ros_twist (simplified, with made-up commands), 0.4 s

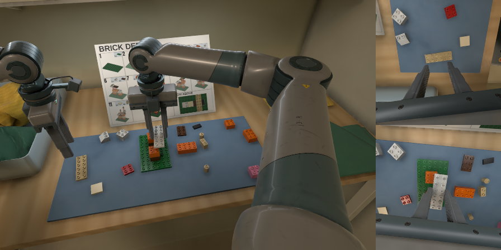R 612 -136 88, -1 -1 -100, 3 -100 1, 31. L 563 119 112, 1 0 -100, -97 -24 0, 48. Camera 94 -183 585, 74 -7 -67, -10 -100 -1

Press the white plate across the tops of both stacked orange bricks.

right_twist: {linear: {x: -0.002, y: 0.027, z: -0.016}, angular: {x: -0.01, y: -0.01, z: 0.09}}
right_gripper: {position: 0.000}
left_twist: {linear: {x: -0.001, y: 0.001, z: 0.000}, angular: {x: 0.00, y: 0.00, z: 0.00}}
left_gripper: {position: 0.048}
